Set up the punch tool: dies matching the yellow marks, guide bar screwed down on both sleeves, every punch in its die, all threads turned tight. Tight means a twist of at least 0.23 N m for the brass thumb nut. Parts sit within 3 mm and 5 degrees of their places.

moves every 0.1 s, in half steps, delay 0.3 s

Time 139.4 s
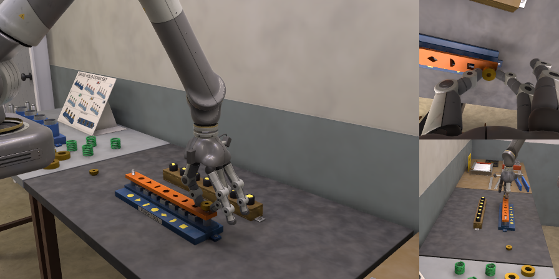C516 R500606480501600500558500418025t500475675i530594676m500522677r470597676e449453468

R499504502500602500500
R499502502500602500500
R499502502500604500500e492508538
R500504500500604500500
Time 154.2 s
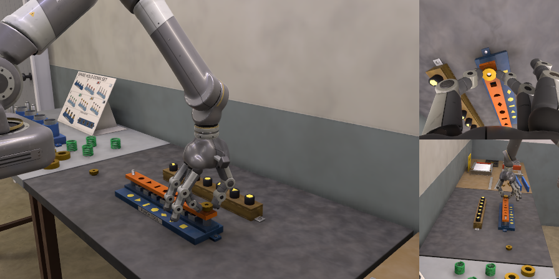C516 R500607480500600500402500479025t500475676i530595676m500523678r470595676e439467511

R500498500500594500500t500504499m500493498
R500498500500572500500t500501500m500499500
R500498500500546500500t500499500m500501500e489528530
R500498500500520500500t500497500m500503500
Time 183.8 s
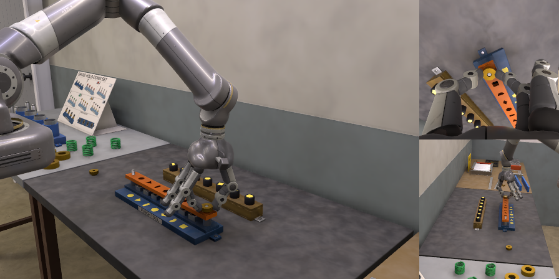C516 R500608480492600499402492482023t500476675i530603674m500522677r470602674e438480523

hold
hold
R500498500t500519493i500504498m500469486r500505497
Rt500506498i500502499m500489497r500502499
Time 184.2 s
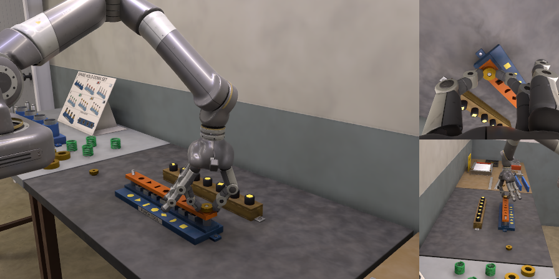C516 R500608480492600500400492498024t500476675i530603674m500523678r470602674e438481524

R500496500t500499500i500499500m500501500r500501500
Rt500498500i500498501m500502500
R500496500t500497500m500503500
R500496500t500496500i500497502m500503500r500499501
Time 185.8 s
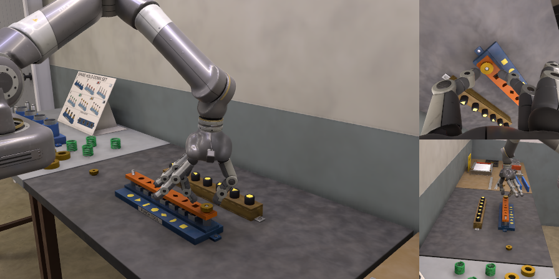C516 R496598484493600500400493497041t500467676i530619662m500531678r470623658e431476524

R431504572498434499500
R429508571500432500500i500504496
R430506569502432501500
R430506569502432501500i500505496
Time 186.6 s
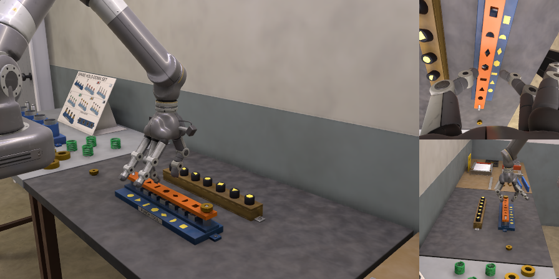C516 R465599515498600495451495413046t500465676i530624658m500533678r470623659e400459524

R432508570502432501500
R430506569502434501500
R430506569502434501500
R430508569502432501500
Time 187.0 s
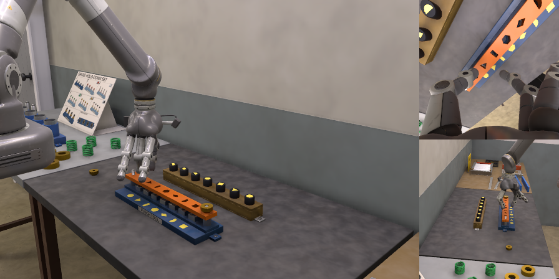C516 R452601529500600495495495400046t500465676i530623658m500533678r470623659e390455521

R432508570504432502500
R431506572504432502500
R432506570502434501500
R430508569501434503500
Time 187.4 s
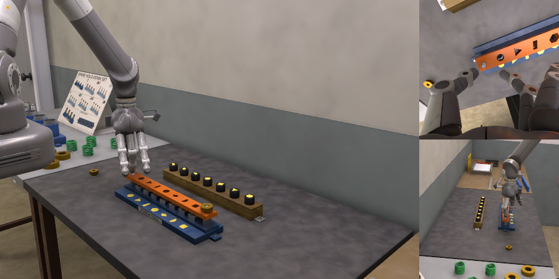C516 R436603545502600497546496411046t500465676i530623658m500533678r470623659e384453520

R430508569501432503500
R432508570501432503500
R430508569503434503500
R430510569503434503500
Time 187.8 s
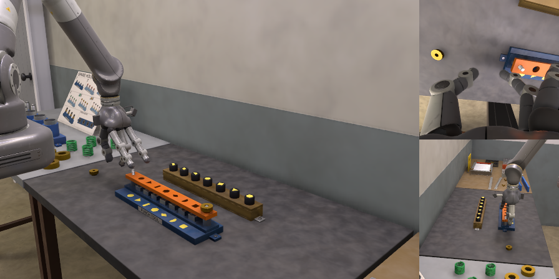C516 R421604561502600498584497446046t500465676i530623658m500533678r470623659e379455521

R432514568502434501500
R439522563502438501500
R451530551501446503500
R471528531501466503500
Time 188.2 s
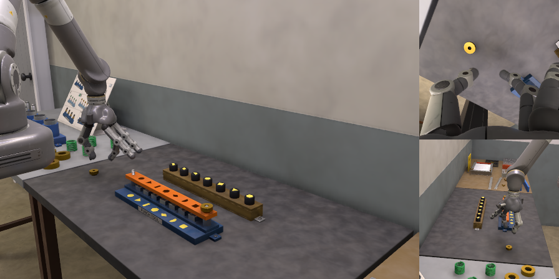C516 R405607576501600500600499495046t500465676i530623658m500533678r470623659e376458524

R488524512501484503500
R497516501502494501500
hold
R500502500
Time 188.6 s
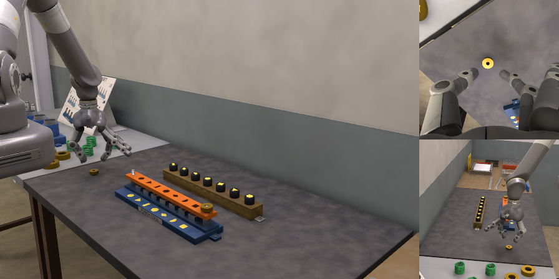C516 R397613584500600500597500524046t500465676i530623658m500533678r470623659e376464529

R500500500
hold
hold
R500506500
R499514502
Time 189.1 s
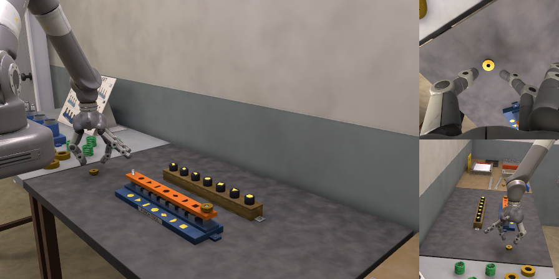C516 R397614584500600500597500525046t500465676i530623658m500533678r470623659e377464530

R497526503498498499500
R496538505
R497538503500498500500
R500530500t500505500m500495500r500502498
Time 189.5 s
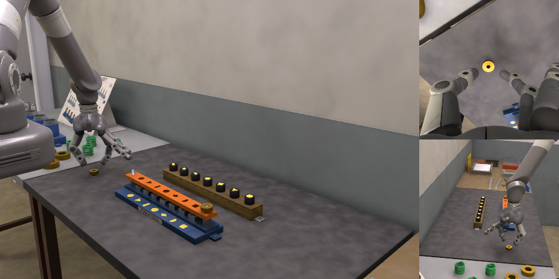C516 R397617584500600500597500525046t500465676i530623658m500533678r470623659e377467532

R502516501t500512500m500488500
R500508500t500504499i500501499m500495499r500501499
Rt500503500m500497500r500502498
Rt500501500m500498500
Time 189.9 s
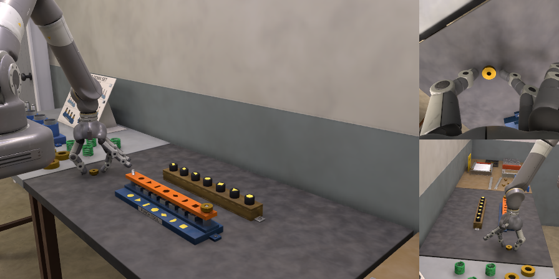C516 R397624585500600499597500526038t500468676i530623658m500529678r470622659e377471535

Rt500505499i500501499m500493498r500502498
Rt500508498i500497502m500488497r500498501
Rt500509497i500493506m500486495r500494505
Ri500491507m500489496r500492506
R500500500t500508498i500493505m500489497r500494505
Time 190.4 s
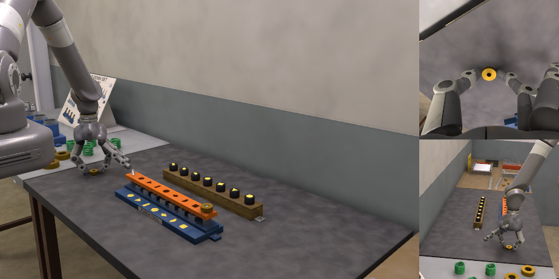C516 R397624585500600500597500526027t500473676i530622659m500523678r470621660e377472535

Ri500494504r500495503
Ri500494504r500498501
R501496498i500494504m500488496r500498501
R503492499500498500500i500494503r500494503
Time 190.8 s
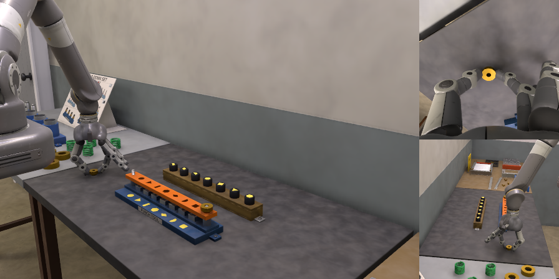C516 R397624585500600500597500526025t500474675i530611668m500522677r470610669e377472535

R510482493500488500500
R519472482500476500500i500497501r500494504
R539464462500456500500i500495503r500493503
R556460448500440500500i500494503
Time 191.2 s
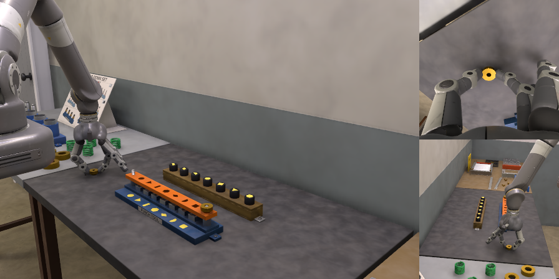C516 R397623585500600500596500528025t500475675i530604672m500522678r470606671e378470534

R565462442500434500500r500498501
R566464440498434499500r500496501
R566466440498434499500i500497501
R567468438500432500500
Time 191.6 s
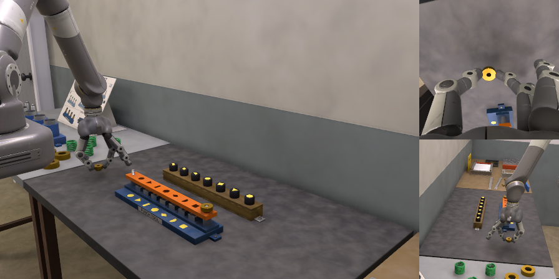C516 R407615576501600500579499561025t500475675i530599675m500522678r470598675e390460526

R567468438500432500500
R567468438498432499500
R566470440498434499500
R566472440498436499500
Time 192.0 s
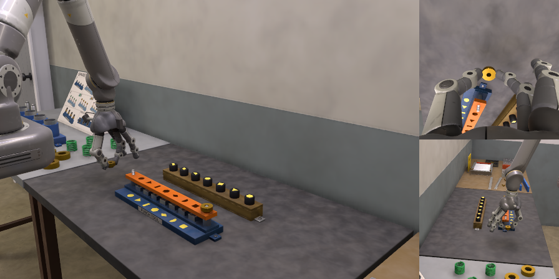C516 R421608562501600501538498592025t500475675i530595676m500522678r470594676e405451514

R558480447500444500500
R545490459500456500500
R526502476498476499500
R510510493
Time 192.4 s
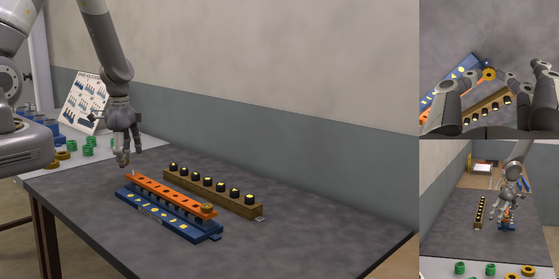C516 R436601549501600502489498599025t500475675i530595676m500522678r470594676e416446501

R503510499
R500508500
hold
R500502500
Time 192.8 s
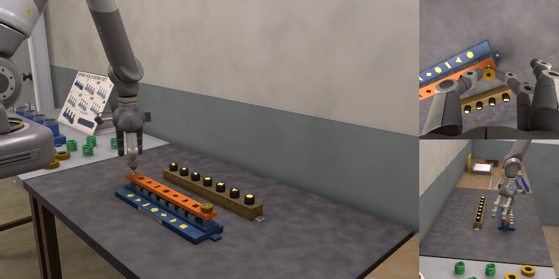C516 R441602545501600501474499596025t500475675i530595676m500522678r470594676e419447500

hold
hold
hold
R500500500
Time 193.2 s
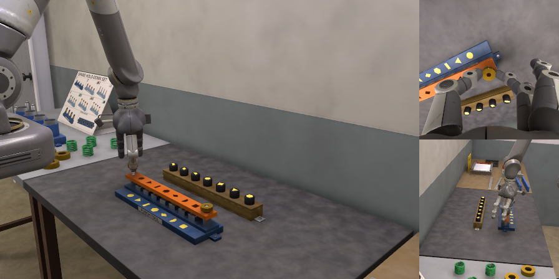C516 R441603545501600501474499597025t500475675i530595676m500522678r470594676e419447501

R500502500501500503500
hold
R502504501
R500506500
R498508499
R500510500
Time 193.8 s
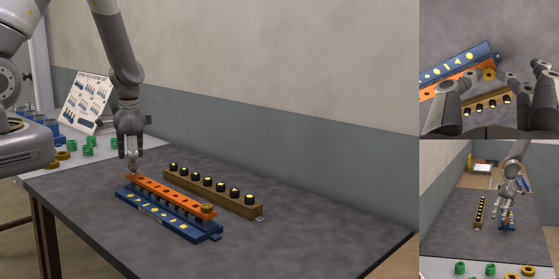C516 R441603545500600502474498597025t500475675i530595676m500522678r470594676e421448501

R500510500
R500508500
R500506500
R500504500
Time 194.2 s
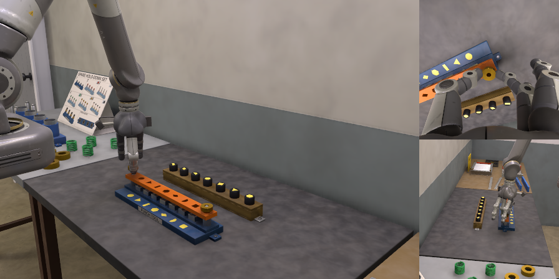C516 R441605545500600502474498597025t500475675i530595676m500522678r470594676e421449502

hold
hold
R500504500498500499500
R503504499496502500500
R503504499497522501500
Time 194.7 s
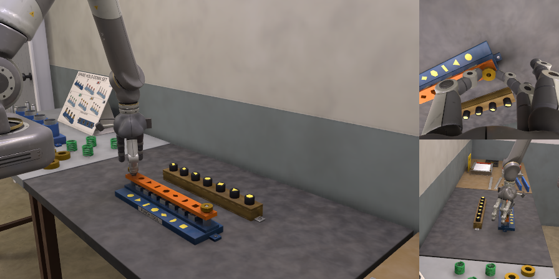C516 R441606545500600502474498597024t500475675i530595676m500522677r470594676e422449503

R501504498500546500500
R501502498500574500500
R501504498500596500500
R501504498500606500500
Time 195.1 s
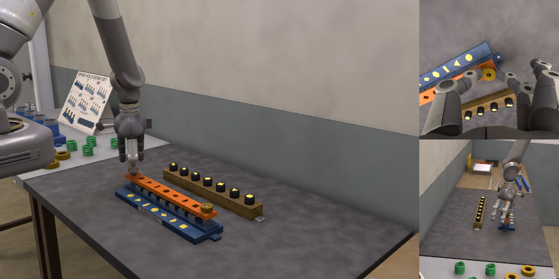C516 R441606545500600500486500599024t500475675i530595676m500522677r470594676e420449504

R501502498500606500500
R501504498500606500500
R501504498500606500500
R501502498500606500500e457508527
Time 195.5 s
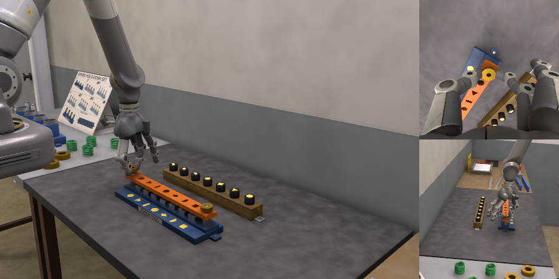C516 R441606545500600500562500578024t500475675i530595676m500522677r470594676e413449508

R500502500500606500500
R498504499500606500500
R499504497500606500500
R498502499500606500500
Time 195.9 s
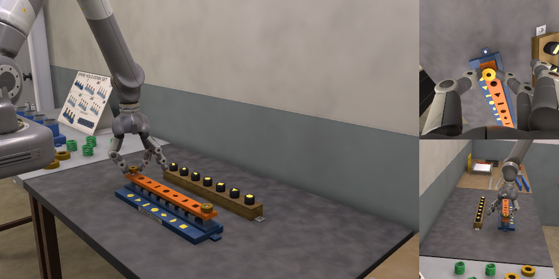C516 R441606545500600500600500509024t500475675i530595676m500522677r470594676e405451513

R498502499500606500500
R500502500499608502500
R500502500499608502500
R500502500498606499500
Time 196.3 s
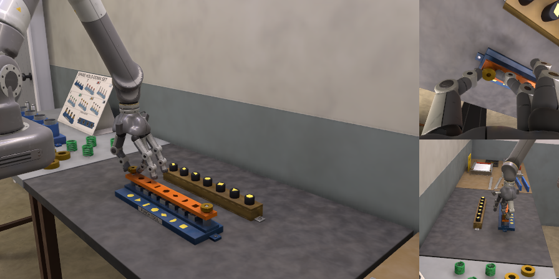C516 R441606544500600500576500434024t500475675i530595676m500522677r470594676e396453518

R500502500498606499500
R500502500500606500500
R500502500501606498500
R500502500501606498500
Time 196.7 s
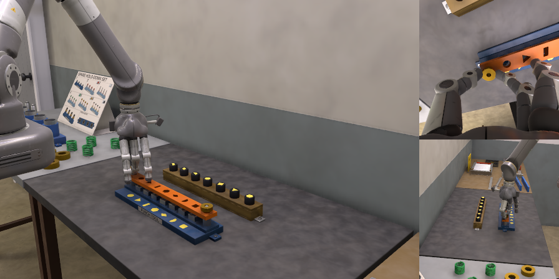C516 R441606544500600500514500401024t500475675i530595676m500522677r470594676e386458524

R499502502500606500500
R502502501500606500500
R502502501500602500500t500506498m500491497
R500502500500584500500t500502499m500497499
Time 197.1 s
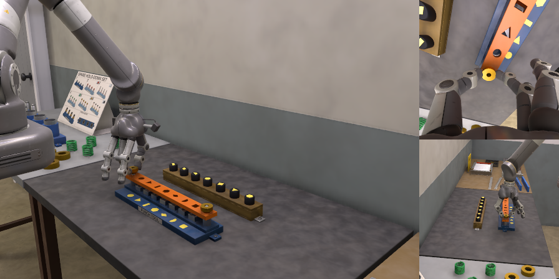C516 R441606544500600500438500421024t500475675i530595676m500522677r470594676e376465530

R500502500500560500500t500499500m500501500
R500502500500532500500t500497500m500502500
Rt500496500m500503500
Rt500496500m500503500
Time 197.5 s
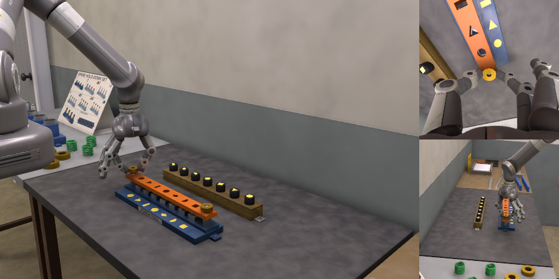C516 R441606544500600500402500478025t500475675i530595676m500523677r470594676e368472534

R500500500500500500500i500504498m500503500r500504498
Rt500498500i500515492r500516492
R500500500500498500500t500498500i500520489m500502500r500520489
R500500500500484500500i500520488r500517490
